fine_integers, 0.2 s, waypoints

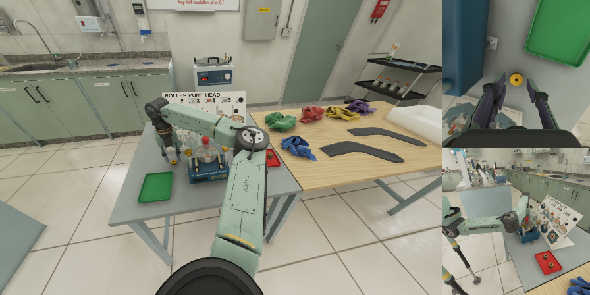R 776 124 824, -1 0 -100, -24 97 0, 41. Base. Camera 240 -15 1311, 75 -13 -65, -18 -98 0
77602,12415,82421,3711,-31133,-38,4128,0,0,0

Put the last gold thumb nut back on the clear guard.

77560,12430,82468,3628,-31164,-50,4130,-26,47,3
